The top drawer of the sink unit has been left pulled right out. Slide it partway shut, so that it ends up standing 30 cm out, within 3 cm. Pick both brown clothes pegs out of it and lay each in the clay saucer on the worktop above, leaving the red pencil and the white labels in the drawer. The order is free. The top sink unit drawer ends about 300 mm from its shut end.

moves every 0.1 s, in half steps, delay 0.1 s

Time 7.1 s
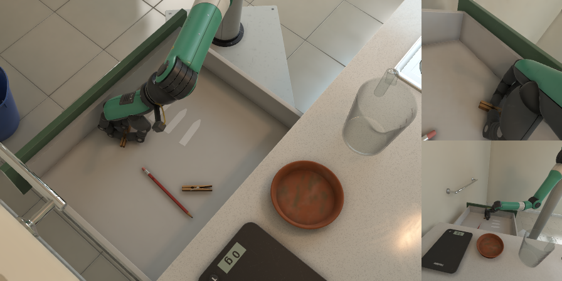C563 R451781392496599484403500523000t524542632i527570635m509554589

Rt501507498m500500496
R500494500m500500496
R500482500
R507464495498498500500t501505498i501494497m500500496
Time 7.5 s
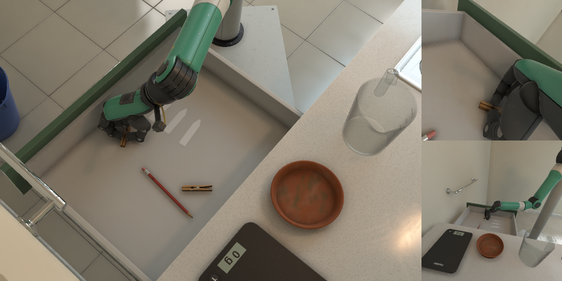C563 R451781392496599484403500523000t524542632i527570635m509554584

R518450488500494500500t501503499i501496498
R539446478500490500500t501502500i501497499m500501498
R561448466500484500500
R574450460500480500500t500504499i500496498m500501499
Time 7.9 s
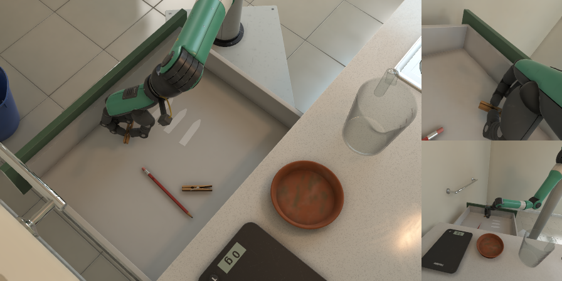C563 R456771390497599483402500519000t524542633i527570635m509554580

R577450457500480500500t500505498i500495498m500501499
R577450457502480498500i501494497
R577450457502478498500t501506497
R577448457500478498500t501507497i501493496
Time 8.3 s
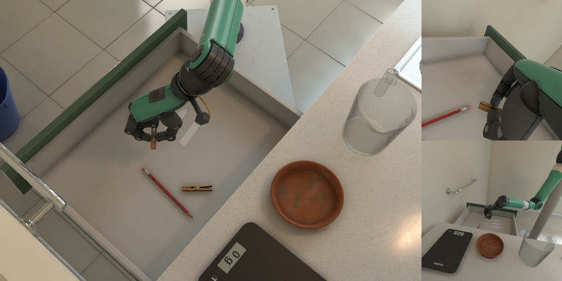C563 R473760381499599484400500503000t524542633i527570636m509556579

R577448457500480500500
R575452457500480500500t502507497i502492496
R577452457500478498500t501506498i501493497
R577454457500476498500i501494497
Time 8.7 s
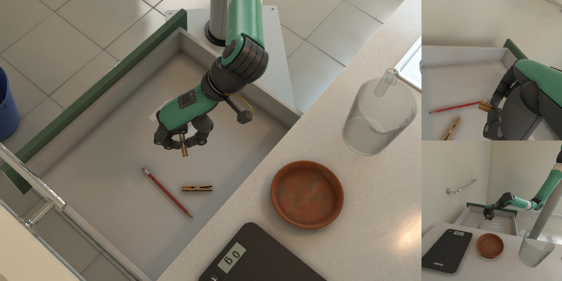C563 R491748371501599484401499487000t524542633i527570635m509556579

R579458455500474498500t501503499i501496498
R581462454500472498500i501496498
R583464454500472500500m500500501
R583468454500476500500t501504499i500495498
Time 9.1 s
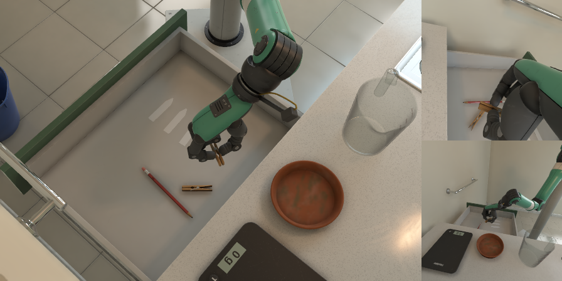C563 R509739361505599484405500468000t524542633i528570636m509556579

R585472454500482498500i500496498
R587478453500484498500
R586484451500484498500
R586492451500484498500t501505498i501495497
